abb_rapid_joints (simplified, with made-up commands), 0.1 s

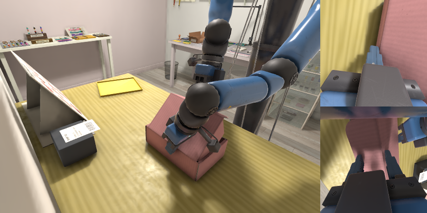R joints -30 20 113 -3 -113 -60, 513 20 176, 32 13 -94, 95 -5 31, 52. L joints -11 42 55 21 -92 -79, 657 16 69, 0 -37 -93, -100 3 -2, 0. Torso joints 659. Base. Camera 972 285 467, -60 -61 -51, -72 70 2
T_ROB_R: MoveAbsJ [-29.7,20.3,112.8,-2.8,-113.4,-60.1], v10, fine, tool0;
T_ROB_R: g_MoveTo 51.6;
T_ROB_L: MoveAbsJ [-11.4,41.5,55.3,21.4,-92.0,-79.0], v10, fine, tool0;
T_ROB_L: g_MoveTo 0.0;
Set_torso [658.8];
Set_base [0.0,0.0,0.0];

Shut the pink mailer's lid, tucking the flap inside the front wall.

T_ROB_R: MoveAbsJ [-33.4,20.2,109.4,-11.5,-111.7,-60.7], v400, fine, tool0;
T_ROB_R: g_MoveTo 46.6;
T_ROB_L: MoveAbsJ [-11.4,41.0,56.0,21.4,-92.0,-78.6], v30, fine, tool0;
Set_base [0.0,-0.1,0.0];
